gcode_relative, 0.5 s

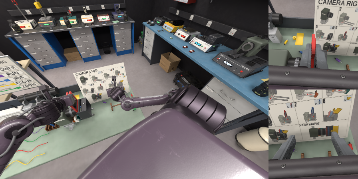R 520 -267 208, 70 -32 -64, -43 -90 -3, 76. L 594 -1 309, 75 -33 -57, -43 -90 -4, 7. Base. Camera 108 -56 744, 43 -45 -78, -72 -69 0

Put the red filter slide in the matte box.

T2 G91 G1 X0.2 Y0.2 Z-11.6 A0.0 B0.0 C0.0 S0.3
